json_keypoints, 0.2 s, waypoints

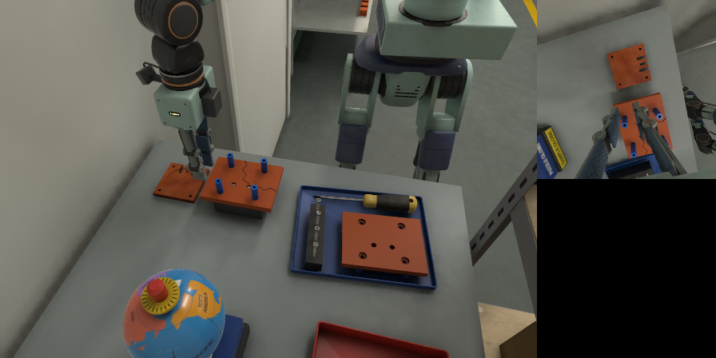R 462 -447 111, 1 -1 -100, -99 11 -1, 27. Base. Camera 902 -241 589, -65 -12 -75, -14 99 -3
{"arm": {"points": [461.1, -445.6, 231.4, 485.6, -449.7, 111.7, 439.0, -444.7, 111.1]}, "base": [0.0, 0.0, 0.000]}

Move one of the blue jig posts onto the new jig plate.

{"arm": {"points": [473.1, -422.0, 241.0, 495.3, -424.9, 121.2, 452.3, -420.3, 120.9]}, "base": [-0.1, -0.1, 0.000]}
